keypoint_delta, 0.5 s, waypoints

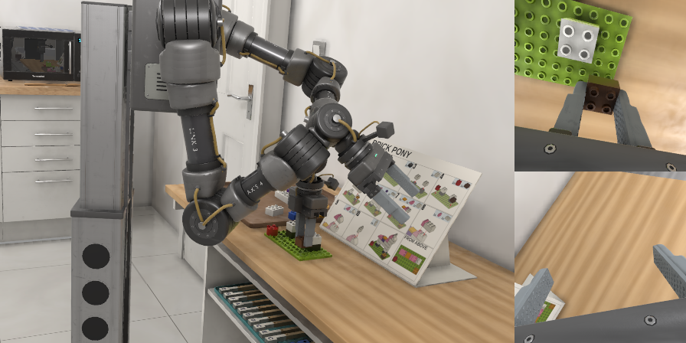R 309 314 1123, 76 63 -17, -36 19 -91, 110. L 154 514 1439, 0 100 0, 45 0 -89, 30. Base. Camera 566, 2 24 97, 100 -7 0

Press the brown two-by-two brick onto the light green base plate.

R500500500 L499520499486501528514501473 B500500500
